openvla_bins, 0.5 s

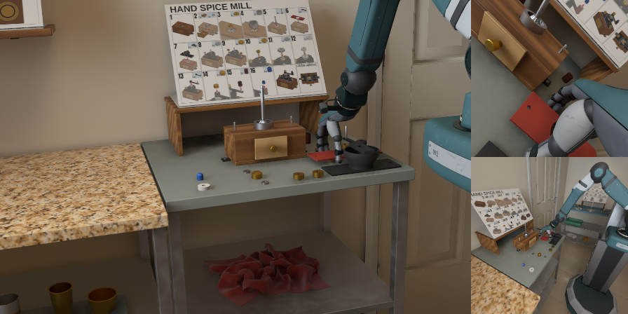R 243 -10 1481, 4 96 28, -28 -26 92, 77, tips 15 1 124, 21 93 125, 5 93 126. Base. Camera 1273, -5 -96 -28

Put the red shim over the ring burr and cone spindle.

128 128 128 128 128 128 168 128 134 128 128 121 128 128 122 128 128 128 128
